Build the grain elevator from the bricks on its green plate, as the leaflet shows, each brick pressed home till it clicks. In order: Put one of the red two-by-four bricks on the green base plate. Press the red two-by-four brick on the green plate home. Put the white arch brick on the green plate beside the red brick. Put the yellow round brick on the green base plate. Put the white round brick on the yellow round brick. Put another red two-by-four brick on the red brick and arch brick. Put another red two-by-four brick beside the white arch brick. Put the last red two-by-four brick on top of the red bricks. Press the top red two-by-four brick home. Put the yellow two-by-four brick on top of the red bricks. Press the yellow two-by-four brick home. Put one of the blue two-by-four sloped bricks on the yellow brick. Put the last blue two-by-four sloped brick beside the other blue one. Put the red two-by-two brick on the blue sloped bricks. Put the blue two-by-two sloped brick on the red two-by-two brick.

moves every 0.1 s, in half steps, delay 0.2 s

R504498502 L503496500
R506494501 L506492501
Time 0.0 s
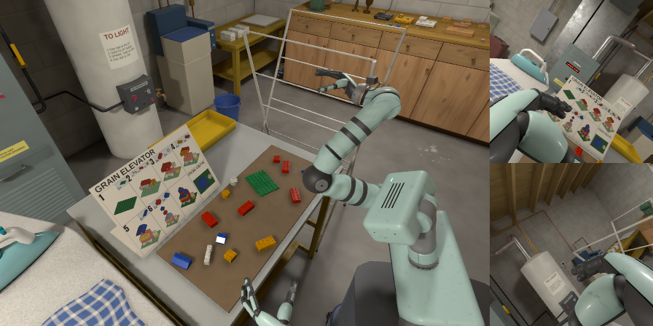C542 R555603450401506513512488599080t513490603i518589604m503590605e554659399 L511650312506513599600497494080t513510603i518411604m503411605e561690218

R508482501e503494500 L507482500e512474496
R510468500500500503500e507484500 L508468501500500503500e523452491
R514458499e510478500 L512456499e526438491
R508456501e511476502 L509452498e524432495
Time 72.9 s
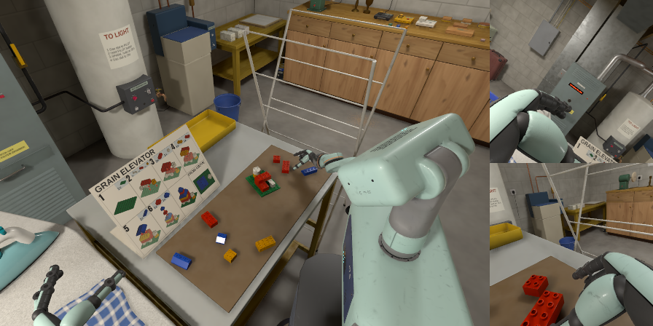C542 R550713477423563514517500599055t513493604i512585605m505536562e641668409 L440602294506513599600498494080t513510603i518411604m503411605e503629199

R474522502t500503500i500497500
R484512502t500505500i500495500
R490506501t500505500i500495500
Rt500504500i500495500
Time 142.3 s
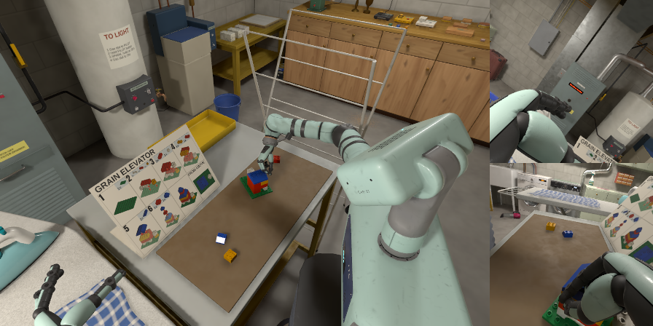C542 R522704450531584454418499443000t507538601i516541602m505538553e587656448 L440602294506513599600497494080t513510603i518411604m503411605e504629199

Rt502512495i502490496m500500502
Rt504526486i505477487
Rt505531480i505471480m500500499
Rt505524485i504478485m500500498
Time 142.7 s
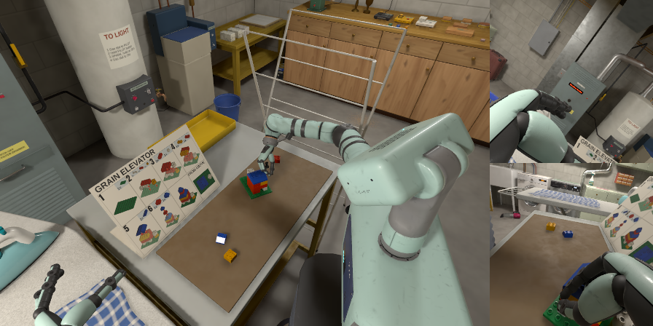C542 R522704450531584454418499443000t512536602i517543603m505537556e587656448 L440602294506513599600498494080t513510603i518411604m503411605e503629199

Rt506510494i503492495
Rt504498503i500508506m500500498
Rt503490506i499515508m500500498
Rt502481509i498521509m500499505
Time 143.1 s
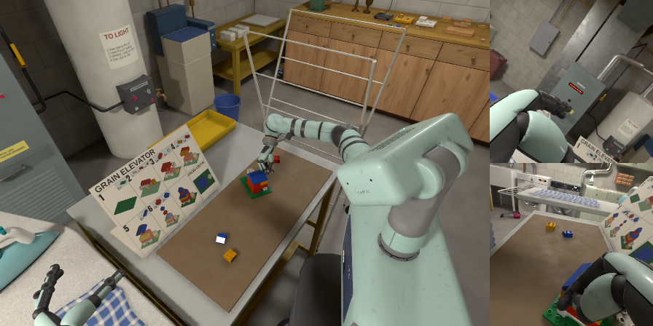C542 R522704450531584454418499443000t509548595i518528594m505538555e587656448 L440602294506513599600497494080t513510603i518411604m503411605e503629199

Rt501484508i499515508m500499508
Rt501485506i499513506
Rt502493503
Rt501502500i500500501
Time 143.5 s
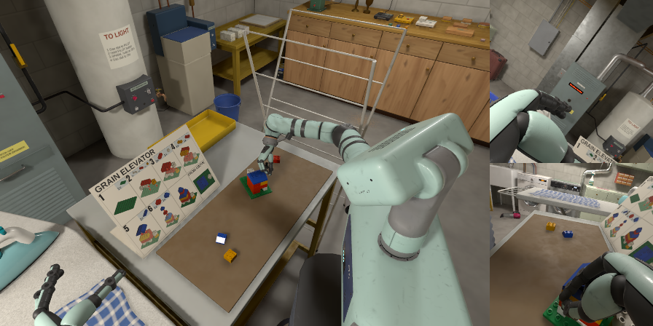C542 R522704450531584454418499443000t509534604i516545604m505536560e587656448 L440602294506513599600498494080t513510603i518411604m503411605e503629199

Rt501505500
Rt501505500i499499501
R506496502t502494500i499505500
R514490507
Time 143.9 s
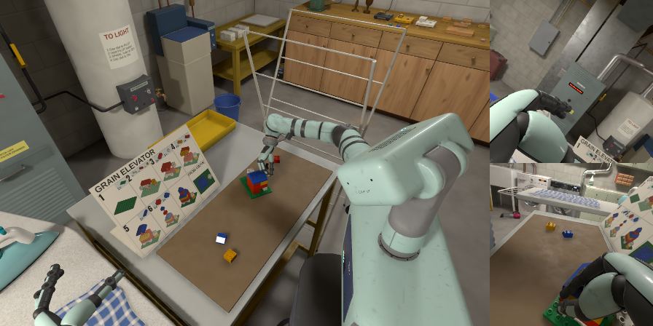C542 R522704450531584454418499443000t510533605i516547605m505537562e587656448 L440602294506513599600497494080t513510603i518411604m503411605e503629199

R521484512493508496500i498505500
R524482514483520489500e511514495
R526480515474530485500t501497499i498503500e512552482
R531480518469538485500t501492500i499508500e513576470
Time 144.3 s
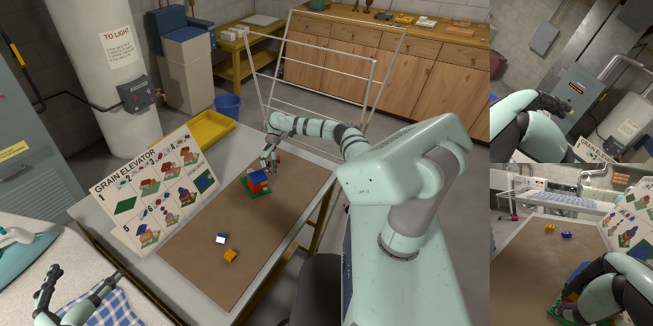C542 R525702452531581450415499447004t512527605i514551605m505537562e588654448 L440602294506513599600497494080t513510603i518411604m503411605e503629199

R534480520467542488500t500487500i499513500e511584462
R539480521468544491500t500484500i500515500e509580458
R541480522469546492500i500511500e511564462
R541480525470548494500e525540469
